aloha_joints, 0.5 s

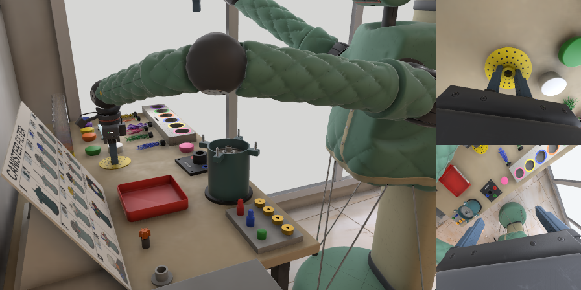R joints 127 41 -88 107 -55 105 -104, 609 -125 458, 0 1 -100, -9 -100 -1, 110. L joints 104 15 -115 78 108 -72 67, 887 -37 16, 0 -1 -100, 17 -98 0, 27. Torso joints 466. Base. Camera 674 1056 481, -10 -92 -37, -99 11 -1
[1.818, 0.264, -2.006, 1.366, 1.891, -1.261, 1.177, 0.24, 2.221, 0.707, -1.541, 1.865, -0.961, 1.832, -1.807, 1.00, 0.466, 0.000, 0.000, 0.000]

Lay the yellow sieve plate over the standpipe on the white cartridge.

[1.897, 0.300, -1.992, 1.424, 1.935, -1.305, 1.186, 0.20, 2.222, 0.707, -1.541, 1.866, -0.960, 1.832, -1.805, 1.00, 0.466, 0.000, 0.000, 0.000]
